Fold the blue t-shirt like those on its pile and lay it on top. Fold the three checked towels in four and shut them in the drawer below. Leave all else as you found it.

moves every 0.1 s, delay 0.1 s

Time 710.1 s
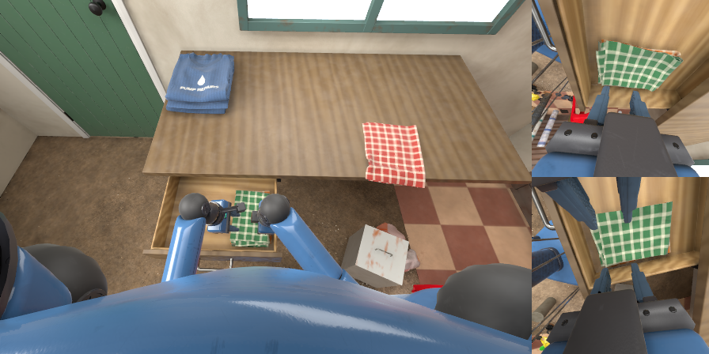C562 R499695310485598514504486599039e559653241 L477696311535593512503486599039e446649225

B500470499
B500461498
B500455497
B500450497
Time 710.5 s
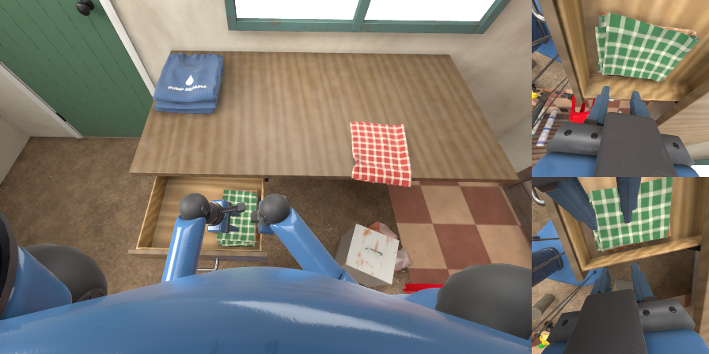C562 R498695310485598514504486599039e558653241 L476696311534593512503486599039e445649225

B500446497
B500443497
B500442497
B500442497
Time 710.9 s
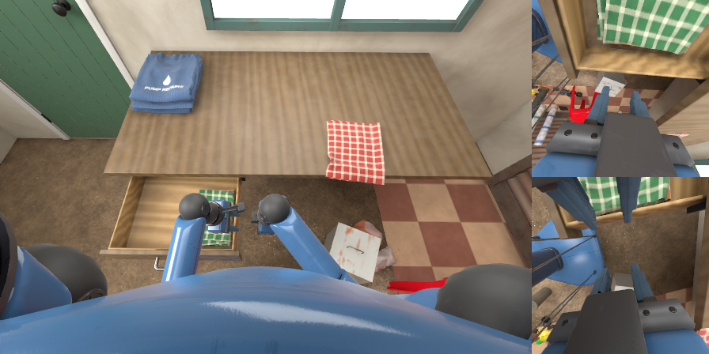C562 R498695310485598514504486599039e558653241 L476696311534593512503486599039e445649225

B501444497
B501447497
B500451497
B500456498
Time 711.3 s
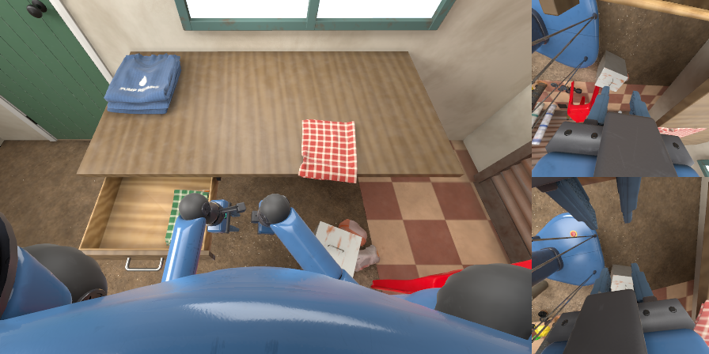C562 R498695310484598514504486599039e557653241 L476696311534593512504486599039e444649225

B500463498
B500472499
B500480499
B500489499
